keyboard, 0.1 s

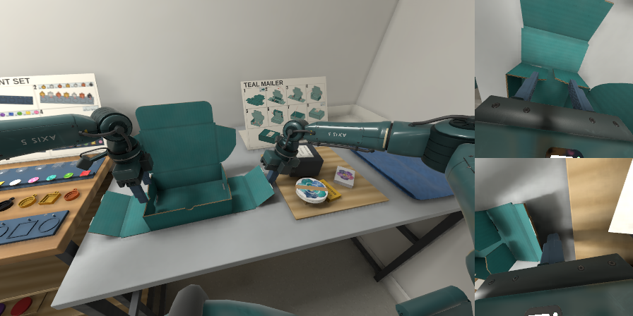R 109 438 432, -29 95 -7, 93 30 23, 0. L -265 375 344, 1 100 2, -23 -2 97, 59. Base. Camera 459, 0 61 80, 100 0 0

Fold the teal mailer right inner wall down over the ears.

R> a11 r9 s2 k1 j2 z15
